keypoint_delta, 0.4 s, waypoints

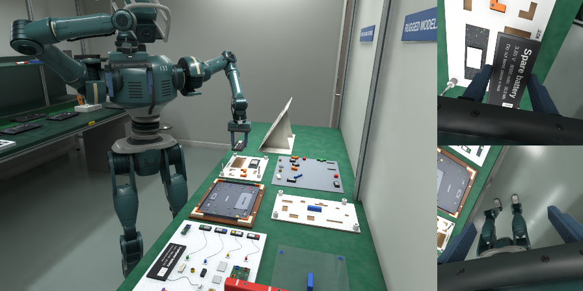R -278 151 978, 0 100 0, -88 0 -47, 110. L 108 501 1496, 1 100 0, -96 1 27, 55. Base. Camera 616, 0 32 95, 100 0 0

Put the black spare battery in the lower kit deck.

R500500500 L498556501510499497491500502 B500500500
